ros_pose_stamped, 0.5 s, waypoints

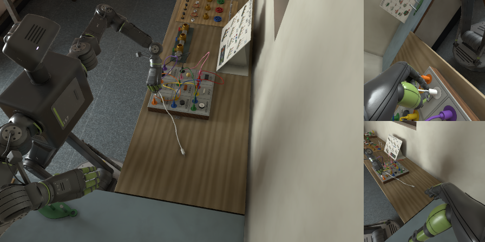R 320 -282 452, -31 39 -87, 77 64 1, 96, tips 15 -12 123, 21 106 124, 4 106 125, -13 107 122, -28 104 102. L 265 412 81, 24 0 -97, 0 100 0, 0, tips 12 -38 123, 17 -53 124, 7 -44 67, -10 -40 59, -21 -40 54. Base. Camera 722 -526 1247, -18 56 -81, 94 34 2
right_pose: {position: {x: 0.3197, y: -0.2823, z: 0.4523}, orientation: {x: -0.410, y: -0.875, z: -0.113, w: 0.230}}
right_gripper: {position: 0.0960}
right_thumb: {thumb_x: 0.0150, thumb_y: -0.0121, thumb_z: 0.1231}
right_index: {index_x: 0.0211, index_y: 0.1057, index_z: 0.1242}
right_middle: {middle_x: 0.0040, middle_y: 0.1063, middle_z: 0.1253}
right_ring: {ring_x: -0.0125, ring_y: 0.1067, ring_z: 0.1216}
right_little: {little_x: -0.0281, little_y: 0.1044, little_z: 0.1022}
left_pose: {position: {x: 0.2651, y: 0.4123, z: 0.0812}, orientation: {x: -0.002, y: 0.993, z: -0.001, w: 0.122}}
left_gripper: {position: 0.0000}
left_thumb: {thumb_x: 0.0121, thumb_y: -0.0384, thumb_z: 0.1230}
left_index: {index_x: 0.0173, index_y: -0.0532, index_z: 0.1238}
left_middle: {middle_x: 0.0065, middle_y: -0.0440, middle_z: 0.0665}
left_ring: {ring_x: -0.0097, ring_y: -0.0403, ring_z: 0.0587}
left_little: {little_x: -0.0212, little_y: -0.0400, little_z: 0.0537}
base: {forward: 0.0000, left: 0.0000, turn_left: 0.000}

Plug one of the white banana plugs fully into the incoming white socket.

right_pose: {position: {x: 0.3202, y: -0.2805, z: 0.4524}, orientation: {x: -0.415, y: -0.874, z: -0.110, w: 0.227}}
right_thumb: {thumb_x: 0.0149, thumb_y: -0.0120, thumb_z: 0.1231}
left_pose: {position: {x: 0.2644, y: 0.4142, z: 0.0632}, orientation: {x: -0.002, y: 0.993, z: 0.001, w: 0.116}}
left_gripper: {position: 0.0003}
left_thumb: {thumb_x: 0.0168, thumb_y: -0.0545, thumb_z: 0.1173}
left_index: {index_x: 0.0192, index_y: -0.0397, index_z: 0.1185}
left_middle: {middle_x: 0.0066, middle_y: -0.0451, middle_z: 0.0628}
left_ring: {ring_x: -0.0107, ring_y: -0.0420, ring_z: 0.0562}
left_little: {little_x: -0.0214, little_y: -0.0414, little_z: 0.0514}
base: {forward: 0.0001, left: -0.0004, turn_left: -0.001}
